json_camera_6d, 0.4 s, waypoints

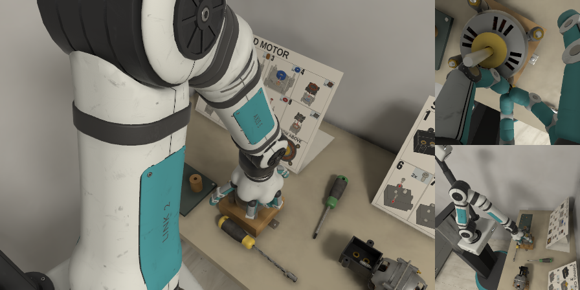R 86 122 836, 4 51 86, 36 80 -49, 5, tips 0 -10 133, 90 -29 144, 6 8 132, -8 9 133, -91 -30 144. Base. Camera 817, -6 -69 -73
{"arm": {"position": [0.086, 0.122, 0.836], "rotation": [0.932, -0.331, 0.146, 0.359, 0.796, -0.486], "gripper": 0.005, "thumb": [0.000, -0.010, 0.133], "index": [0.090, -0.029, 0.144], "middle": [0.006, 0.008, 0.132], "ring": [-0.008, 0.009, 0.133], "little": [-0.091, -0.030, 0.144]}, "base": [0.000, 0.000, 0.000]}

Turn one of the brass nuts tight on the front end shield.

{"arm": {"position": [0.085, 0.123, 0.837], "rotation": [0.936, -0.321, 0.143, 0.349, 0.801, -0.487], "gripper": 0.008, "thumb": [0.000, -0.012, 0.133], "index": [0.089, -0.029, 0.145], "middle": [0.007, 0.009, 0.132], "ring": [-0.009, 0.010, 0.133], "little": [-0.089, -0.029, 0.145]}, "base": [0.000, 0.000, 0.000]}
